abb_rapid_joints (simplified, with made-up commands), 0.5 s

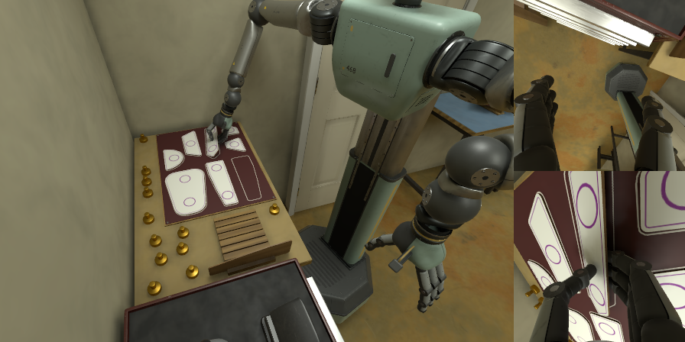R joints 71 87 -130 100 -8 -22 -65, 363 -575 880, 39 -17 -91, -83 37 -42, 5, tips 0 -13 144, 23 9 147, 0 9 147, -23 9 146. L joints 127 75 -135 128 -78 2 -131, 379 381 1116, -1 0 -100, 0 -100 0, 126, tips 0 76 145, 23 -74 147, 0 -74 147, -23 -74 147. Torso joints 922. Base. Camera 807 451 1676, -42 -61 -67, -83 55 2
T_ROB_R: MoveAbsJ [70.6,87.4,-130.1,100.3,-8.2,-21.6,-64.6], v10, fine, tool0;
T_ROB_R: g_MoveTo 4.6;
T_ROB_R: Set_thumb [0.0,-13.2,144.1];
T_ROB_R: Set_index [23.0,9.0,146.6];
T_ROB_R: Set_middle [0.0,9.1,146.7];
T_ROB_R: Set_ring [-23.0,9.4,146.3];
T_ROB_L: MoveAbsJ [127.1,74.8,-135.0,127.5,-77.7,2.2,-130.7], v10, fine, tool0;
T_ROB_L: g_MoveTo 126.1;
T_ROB_L: Set_thumb [0.0,75.7,144.9];
T_ROB_L: Set_index [23.0,-74.1,146.5];
T_ROB_L: Set_middle [0.0,-74.1,146.5];
T_ROB_L: Set_ring [-23.0,-74.1,146.5];
Set_torso [922.0];
Set_base [0.0,0.0,0.0];

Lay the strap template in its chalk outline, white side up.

T_ROB_R: MoveAbsJ [70.9,87.2,-129.6,99.7,-9.1,-21.0,-64.3], v20, fine, tool0;
T_ROB_R: g_MoveTo 18.7;
T_ROB_R: Set_thumb [0.0,-18.8,144.7];
T_ROB_R: Set_index [23.0,17.0,146.2];
T_ROB_R: Set_middle [0.0,17.0,146.2];
T_ROB_R: Set_ring [-23.0,17.4,145.9];
Set_base [0.1,0.0,0.0];
